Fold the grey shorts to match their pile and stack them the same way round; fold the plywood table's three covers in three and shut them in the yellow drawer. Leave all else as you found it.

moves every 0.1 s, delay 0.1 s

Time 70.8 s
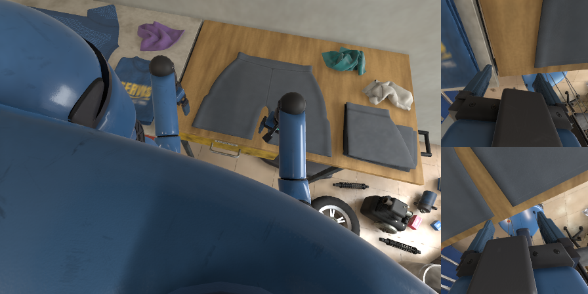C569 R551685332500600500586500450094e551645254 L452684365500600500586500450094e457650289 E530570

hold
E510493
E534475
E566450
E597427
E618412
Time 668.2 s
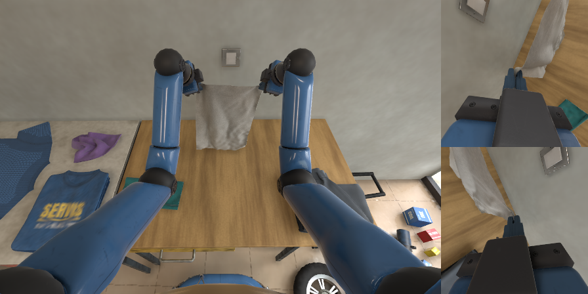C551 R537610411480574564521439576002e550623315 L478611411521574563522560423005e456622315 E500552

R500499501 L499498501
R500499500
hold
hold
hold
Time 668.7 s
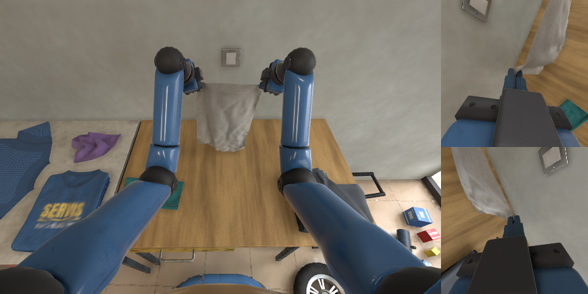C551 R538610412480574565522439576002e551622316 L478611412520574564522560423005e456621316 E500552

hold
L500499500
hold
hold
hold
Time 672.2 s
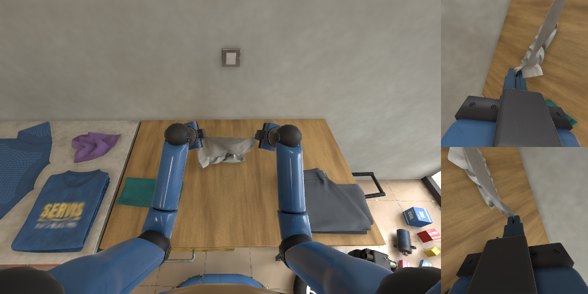C551 R537657385480574565522439576002e551650276 L478657385520574564523560424005e452649278 E500552

R500522478 L500522478500501500500
R500522478 L500521477
R500521477 L500521477
R500521477 L500521477
R500520477 L500521477
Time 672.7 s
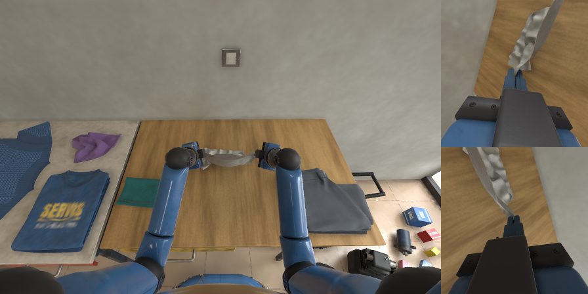C551 R537669374480574565522439576002e552654263 L478669374520574564522560423005e449653265 E500552

R499520477 L500520477
R499520477 L500519477
R500518477 L500519476
R500517477 L500517476
R500518477 L500517477
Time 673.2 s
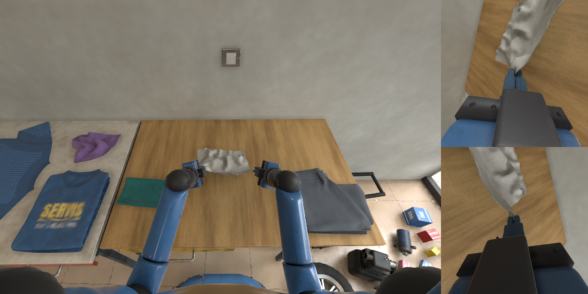C551 R537680360480574565522439576002e552655244 L478680360520574564522560423005e445655247 E500552

R500518476 L500517477
R500517476 L500517476
R500516476 L501517476
R499516476 L501517475
R499516476 L500515476
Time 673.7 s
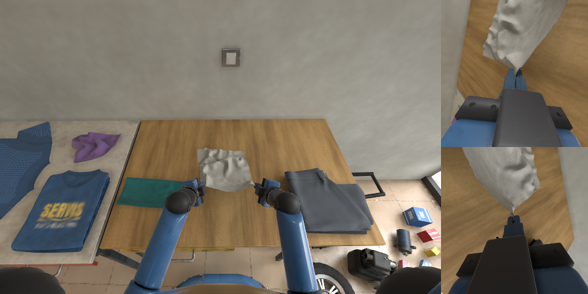C551 R537689348480574565522439576002e553654232 L479689348520574564522560423005e441655236 E500552

R500516476 L500515476
R500515476 L500514477
R500513477 L500513477
R500512478 L500512478
R500511479 L500511479
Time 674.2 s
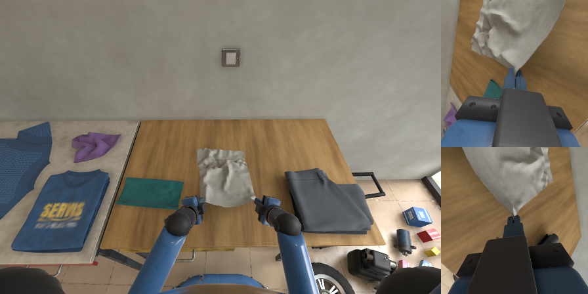C551 R537697335480574565522439576002e554651218 L479697334520574564522561423005e436652225 E500552

R500510479 L500510479
R500509479 L500509479
R500509478 L500508478
R500509477 L500509477
R499508477 L500508477
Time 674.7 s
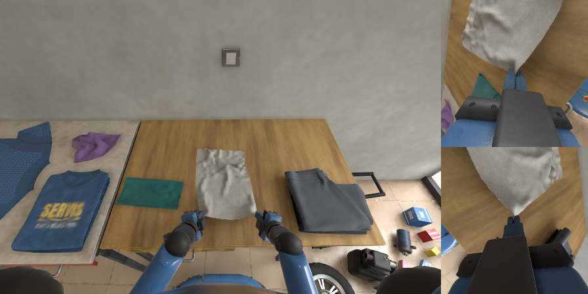C551 R537703321480574565522439576002e556645205 L479703321520574564522561423005e427648215 E500552

R499508478 L500508478
R500507480 L500507480
R500507482 L500507481499500500500
R500506484 L500506483
R500504486 L501504487
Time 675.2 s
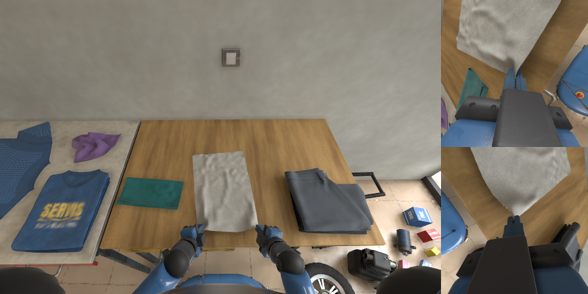C551 R537707310480574565522439576002e560640197 L479707310520574564522560423005e418645213 E500552

R500503490 L500503490
R500502494 L500503493
hold
hold
R500500500
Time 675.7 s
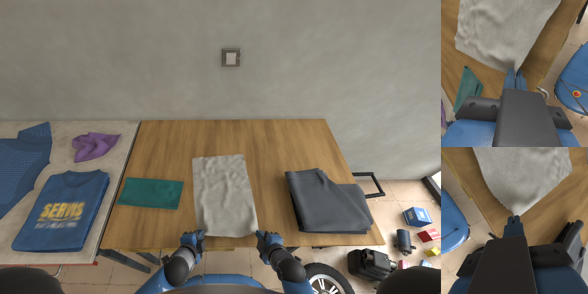C551 R537708307480574565522439576002e561639195 L479708307520574564522560423005e414644213 E500552

hold
hold
hold
hold
hold
hold
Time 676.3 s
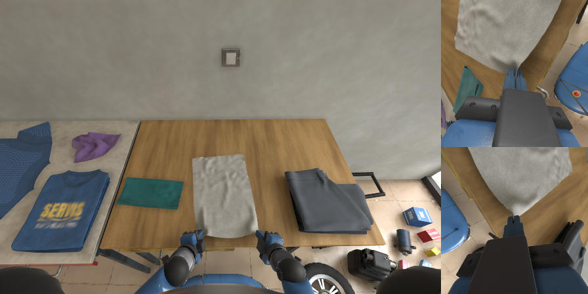C551 R537708307480574565522439576002e561639195 L479708307520574564522560423005e414644213 E500552

hold
hold
hold
R500498501499500500500 L499497502
R500495503 L500495502499500500500
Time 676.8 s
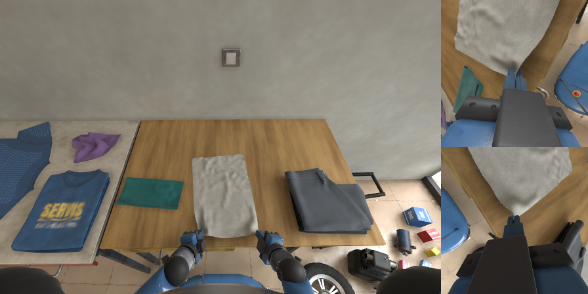C551 R537708307480574565522439576002e561639195 L479708307520574564522560423005e414644213 E500552

R499492506498499499500 L500491505498500500500
R499489508497499499500 L499488507497500500500
R499488509496499499500 L499487508497500500500
R499487510495498499500 L499487508496501500500
R499487511495498500500 L499488509495501501500
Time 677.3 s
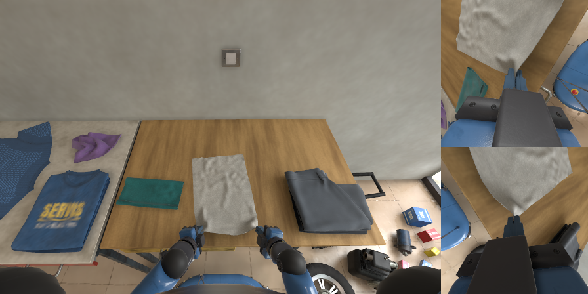C551 R536703311480578560520443580002e559642199 L478702310521577560521556420005e420645212 E500552

R499488511495499500500 L499489509495501501500
R499489511495498499500 L499491509495500500500
R499490512495498499500 L498493509494500500500
R499491513494498499500 L498493510494501501500
R499491514494498499500 L499493511495501501500
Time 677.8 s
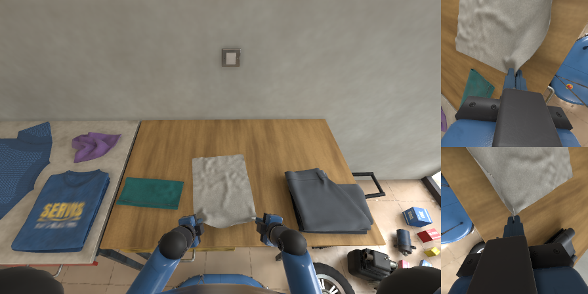C551 R536697317479583552517450585002e557646207 L478697315521583552520549415005e427648214 E500552

R498492514494498499500 L499494512494501501500
R498493514493498499500 L499495512493501500500
R498494515493498499500 L498497512494501500500
R498496516494498499500 L498498512494501501500
R498498516493498499500 L499498513493501501500
